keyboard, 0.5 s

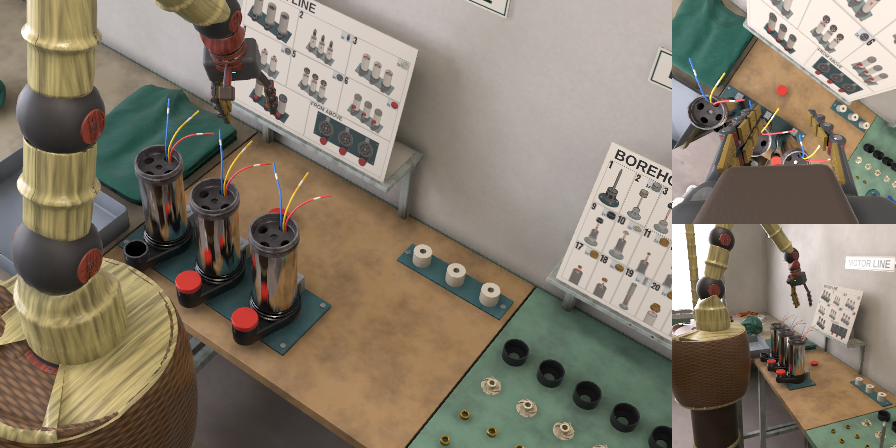R -121 1184 1387, 15 95 28, 99 -15 -2, 74. Base. Camera 1594, 3 73 68, 100 -4 0

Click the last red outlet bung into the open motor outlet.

> d47 f36 w18 k2 q2 j1
